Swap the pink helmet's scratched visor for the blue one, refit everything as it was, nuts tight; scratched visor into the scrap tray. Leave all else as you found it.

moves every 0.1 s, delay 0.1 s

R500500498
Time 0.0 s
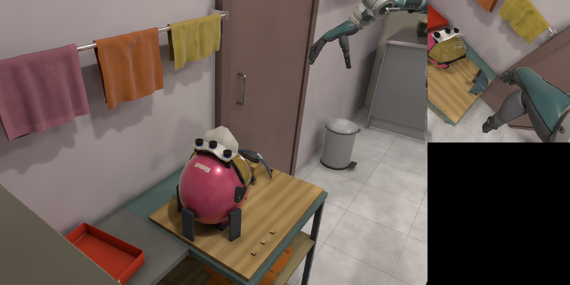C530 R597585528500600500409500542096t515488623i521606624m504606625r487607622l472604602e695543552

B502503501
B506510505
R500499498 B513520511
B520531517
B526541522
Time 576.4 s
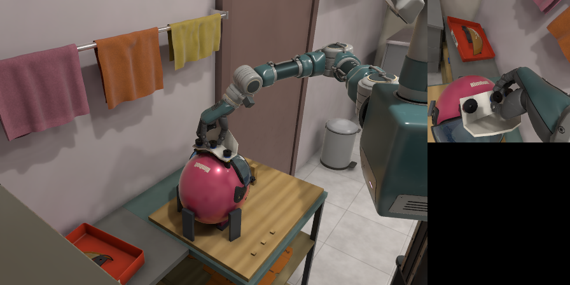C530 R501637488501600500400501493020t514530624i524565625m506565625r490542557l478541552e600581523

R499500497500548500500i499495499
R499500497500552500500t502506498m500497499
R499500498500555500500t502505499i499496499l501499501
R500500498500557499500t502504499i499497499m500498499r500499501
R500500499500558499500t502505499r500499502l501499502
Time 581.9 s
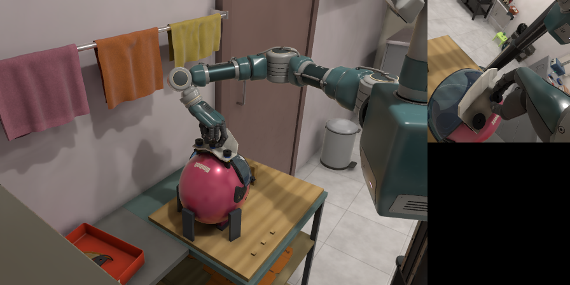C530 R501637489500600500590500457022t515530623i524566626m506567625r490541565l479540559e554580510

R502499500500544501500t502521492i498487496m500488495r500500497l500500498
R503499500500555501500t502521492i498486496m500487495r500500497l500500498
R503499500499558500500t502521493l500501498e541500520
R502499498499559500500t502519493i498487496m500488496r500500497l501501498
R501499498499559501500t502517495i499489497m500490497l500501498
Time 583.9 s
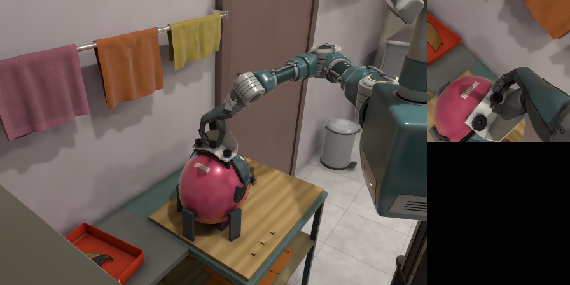C530 R501637488500600500416500555020t514530624i524564625m506566625r490543556l478542551e589582523

R500500499500559499500
R500500498500547499500t501510498
R501500498501524499500
R502500499501507499500t501509498e491476498
Rt502508498
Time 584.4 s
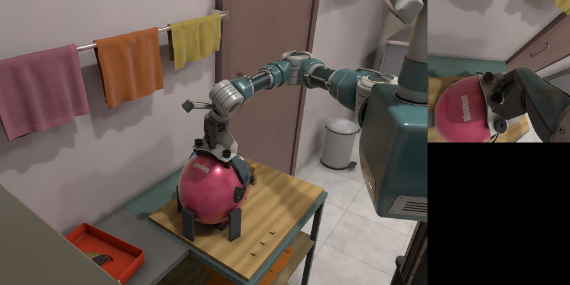C530 R500637487499600500482500598020t514529624i524564625m506565625r490543556l478542551e567585517

Rt501507498i499496499m500496499
Rt501506499
Rt501505499i499496499m500497499r500500501l500499501
R501499498t501503499i500498499m500498499
R501498498500499500500t500501500i501500500m500499500r500500499l500501500
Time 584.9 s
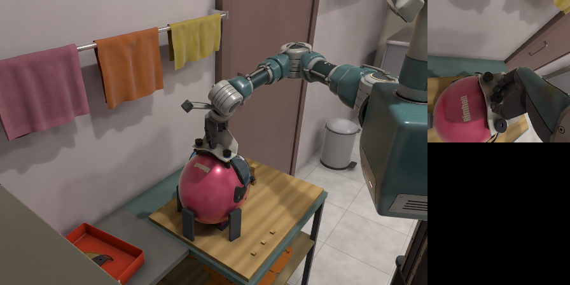C530 R500637488500600501483499598021t515529624i524564626m506566625r490543556l478541551e566579516

R501498498500498500500t500499500i500501500m500501500r500500499l500501499
R501498499500497500500t500498500i499502500m500502500
R501499499500486500500t500498500i499502500m500502500
R501499498500465500500t500497500i500503500m500503500
R503500498500449500500t500497500i500503500m500503500
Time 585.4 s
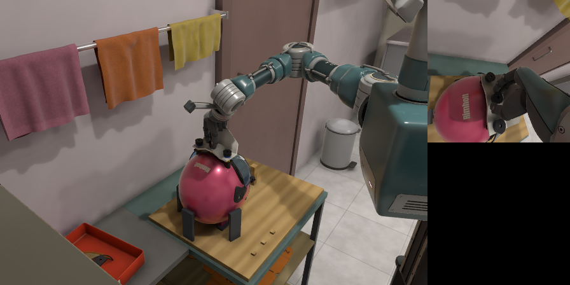C530 R500637487500600500468500595026t515527624i524567626m506569626r490543556l478542551e568579517

R504499499500443500500i500503500r500500501l501500501
R503499500500444501500t500498500i500502500m500500499r500500503l501498504
R501499499500446501500m500499500r500499504
R501499499500449501500r500498506l501498505
R500499500500453501500r500499504l500500503
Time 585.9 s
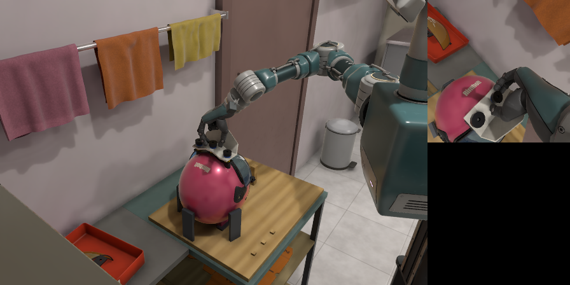C530 R501637487501600500404501528032t514524624i524570626m506570625r490542560l478540554e593579523

R501499500500457501500r500501503l500500503
R501499500500459501500r500500502
R501499500500460501500r500500502l500500502
R500498500500460501500
R500499500500458500500r500499501
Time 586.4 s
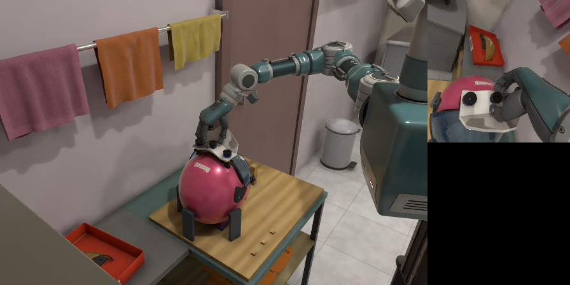C530 R501637488500600501410501456032t514524624i524570626m506570626r490541564l478540558e600580523

R500499499500455500500r500499501l501499501
R500499499500452500500r500499501
R501499499500448500500
R501499499501444500500
R500499498501442500500
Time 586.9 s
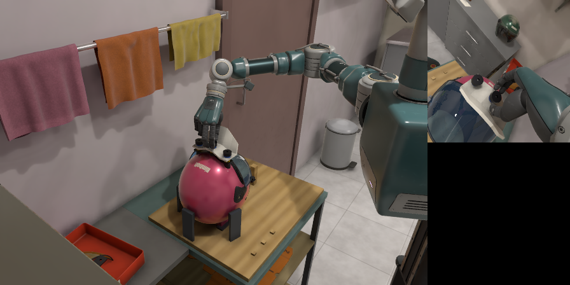C530 R501637489500600500473500404032t514524624i524570626m506570626r490540566l479539560e586581522

R500500498501441500500
R500499498501442500500
R501500499501442500500
R501499499501442500500
R500499499502447499500
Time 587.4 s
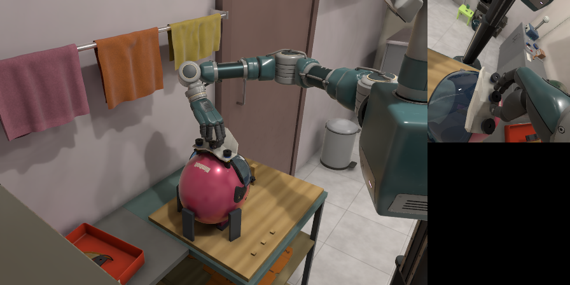C530 R501637488499600499568500427032t514524624i524570626m506570626r490540566l479539560e562584514

R500499499502467499500e479478489
R501499499502487500500
R502498501
hold
Rt501503501i500495500m500496500
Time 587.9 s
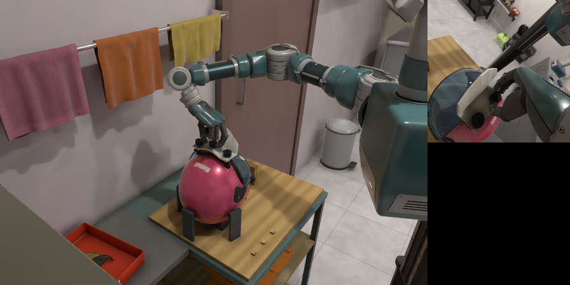C530 R501637489500600500591500459032t514524624i524570626m506570626r490540566l479539560e554578510

R501501498t501504501i500494500m500494500
R501501498500501500500t500505500
R501501499500502500500t500504499i500498499m500498499
Rm500497499
R500501499500502500500t500501500i500499500
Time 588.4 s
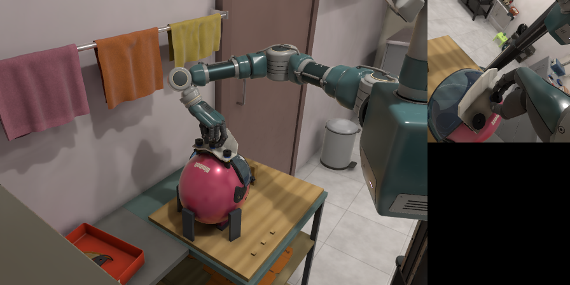C530 R501637489500600500591500458022t515529624i524565625m506567626r490540566l479539560e554579510

R500500499500507500500t500504499i499497500m500496499
R501500499500526500500t501511497i499493498m500493497r500500498l500500498e511500508
R502500499500546501500t502517495i499490497m500490496r500500497
R503500500500556501500t501514496i499492498m500491497r500500497l501500497
R503500500500558500500t501512496i499493498m500492497r500500497e543502521
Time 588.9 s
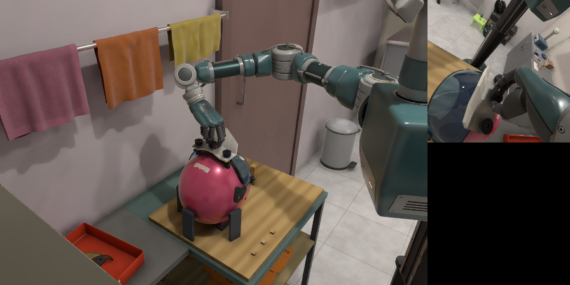C530 R501637488500600501564500424019t515531624i524564625m506566625r490540564l479539558e559579513

R502500499499559500500t501511497i499494498m500493498r500500497l501501497
R501500499499559500500t501509497m500494498r500500497
R502500499499559501500t500509498i499495499r500500497l500500498
R502500499500558501500r500501497l500500498
R501499498500554501500l500500498
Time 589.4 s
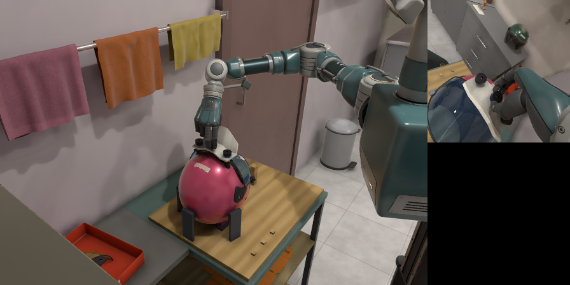C530 R501638489501600501468501405020t515531624i524564625m507566625r491540559l479540554e582580521

R501500498499551501500t500508498l500501498
R501500498499547501500t500507498i499496499m499495499r499501498
R501500498499543501500t500506498m499496499l500501499
R501500498500540500500t500505499i499497499m500496499r499501499l500501499
R501500498500540500500t500505499r500501500l500501500
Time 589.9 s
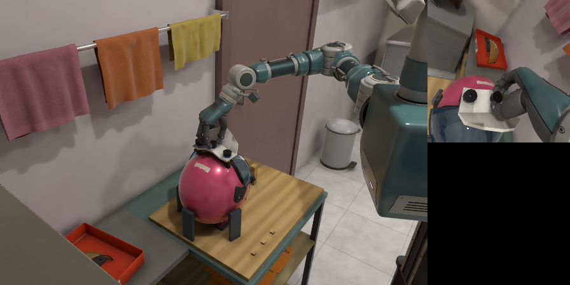C530 R501638488500600500408500460020t515530624i524564625m506566625r490541556l478541551e599580523

R500500498500541500500t500506499i499496499m500495499e497498501
R500500497500542500500t500507498r500501500
R500500497500545500500
R500500498500549500500t501505499i500497499m500496499
R500500498499553500500
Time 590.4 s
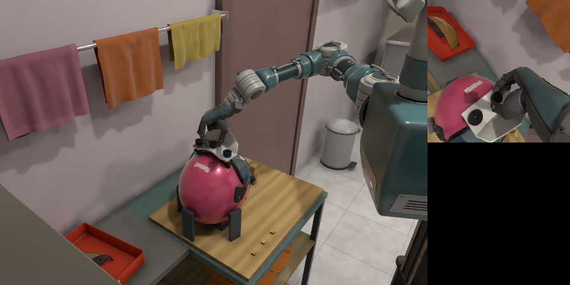C530 R501638488501600500406500533020t515530624i524564625m506566626r490543556l478542551e596580523

R499500498500556500500
R499500498500557500500t500505499r500500501
R500500498500557500500m500497499
R501500498500542499500i499498500l501499501
R501500498500520499500t501505499
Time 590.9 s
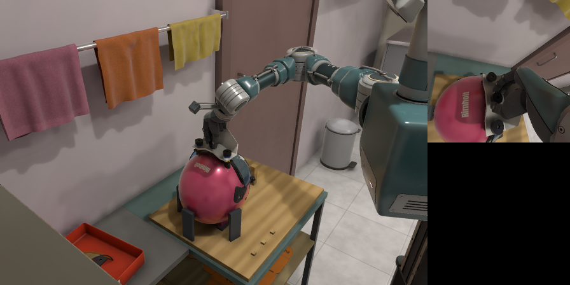C530 R500637488499600500474500596021t515529624i524564625m506566626r490543557l478542552e572582518

Rr500500501
R502500499t501504499i500499499l500500501
Rt501503499m500498499r500499501
Rr500499501
R500499498t500501500i500499500m500499500
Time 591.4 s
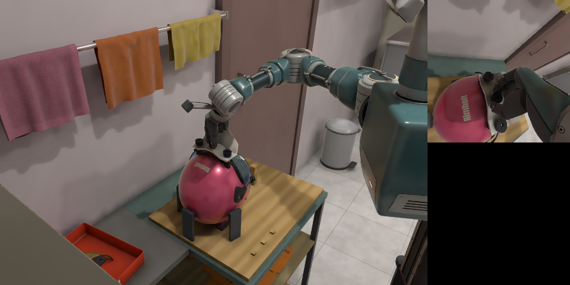C530 R501638488500600500482500598021t515529624i524564625m506566625r490542559l478541553e567583517

R501498498500499500500t500500501i500500501m500500501r500501499
R501498498500498500500t500499500i500501500m500501500r500501499l500500499
R501499499500497500500t500498500i500502500m500502500
R501499499500482500500t500497500i500502500m500502500
R501499498500461500500t500496500i500504500m500504500
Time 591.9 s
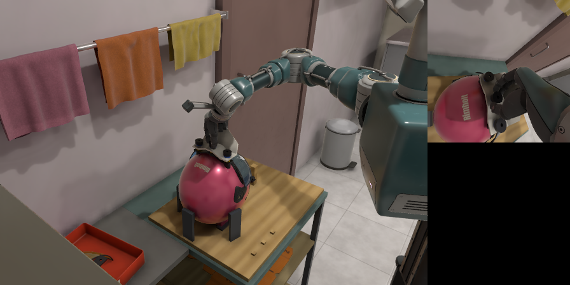C530 R500637488500600500478500598025t515528624i524566625m506568626r490542558l478541552e567583517

R503499499501447501500i500504500l501500501
R504499499501443501500t500498500m500501500r500500502l501498503
R503499499500444501500
R501499499500447500500t500499500r500497504l501498503
R500499499500450500500r500498504l500500502
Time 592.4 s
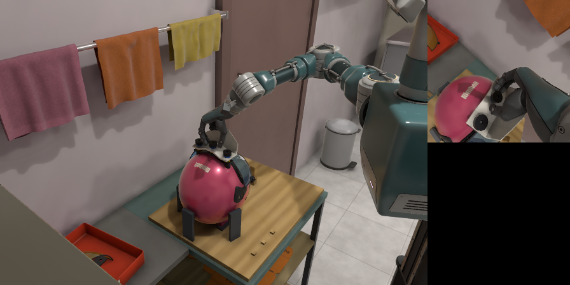C530 R501637488501600500409501542032t515524624i524570626m506571626r490542560l479539555e590582523

R500499500500454501500m500500499r499501503l500500502
R501499500500457501500r500501503l500500502
R501499501500459501500r500500502
R501499500499459501500l500500502
R500499500499459501500r500499501
